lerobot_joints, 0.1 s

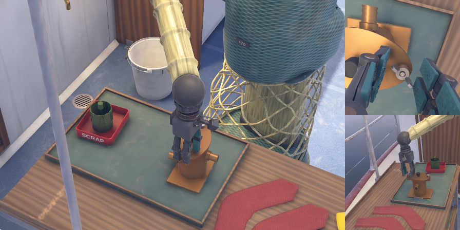R joints 128 -5 52 71 142 72 135, 781 225 1014, 0 1 -100, 99 17 0, 45. Torso joints 516. Camera 1635 904 2259, -53 -46 -71, -66 75 1
{"j1.pos": 127.8, "j2.pos": -5.4, "j3.pos": 52.2, "j4.pos": 70.9, "j5.pos": 142.2, "j6.pos": 71.9, "j7.pos": 134.5, "grip.pos": 40, "t1.pos": 516.2}

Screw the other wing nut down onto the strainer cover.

{"j1.pos": 124.9, "j2.pos": -3.2, "j3.pos": 57.4, "j4.pos": 70.8, "j5.pos": 136.3, "j6.pos": 74.6, "j7.pos": 110.1, "grip.pos": 40, "t1.pos": 516.3}
